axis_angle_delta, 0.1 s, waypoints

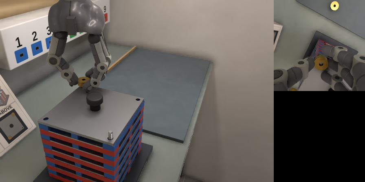R 649 192 202, 0 0 -100, -79 -61 0, 23, tips 0 -21 176, 30 13 177, 0 26 179, -30 15 177. Base. Camera 270 530 462, 47 -72 -51, -82 -57 4

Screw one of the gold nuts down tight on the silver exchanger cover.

position: -0.1 -0.1 0.0; rotation: 0.04 -0.01 1.00 2.3; gripper: 3.0; thumb: 0.0 -0.4 0.0; index: 0.0 0.4 0.0; middle: 0.0 0.4 0.0; ring: 0.0 0.4 0.0
base: 0.0 0.0 0.0
